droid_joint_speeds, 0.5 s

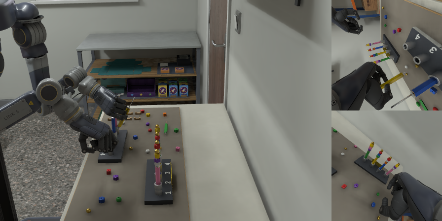R joints -91 -53 99 120 47 -79 19, 423 -318 920, 0 0 -100, 100 1 0, 14, tips 17 26 106, 17 68 108, 7 44 74, -10 40 66, -21 39 59. L joints -27 9 -15 112 -18 -64 -55, 476 -11 911, 79 31 -53, -29 95 12, 1, tips 18 -35 106, 18 -57 108, 7 -45 63, -10 -43 56, -22 -41 51. Torso joints 558. Base. Camera 631 -1271 1462, -1 92 -39, 100 0 -3

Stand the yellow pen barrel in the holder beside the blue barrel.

[0.00, 0.00, 0.00, 0.00, 0.00, 0.00, 0.00, 0.85, 0.000, 0.000, 0.000, 0.000, 0.000, 0.000, 0.000, 0.000, 0.000, 0.000, 0.000, 0.000, 0.000, 0.000, 0.000, -0.28, -0.31, -0.25, -0.11, -1.39, 0.28, 0.87, 1.00, 0.000, 0.000, 0.000, 0.000, 0.000, 0.000, 0.000, 0.000, 0.000, 0.000, 0.000, 0.000, 0.000, 0.000, 0.000, 0.000, 0.000, 0.000, 0.000]
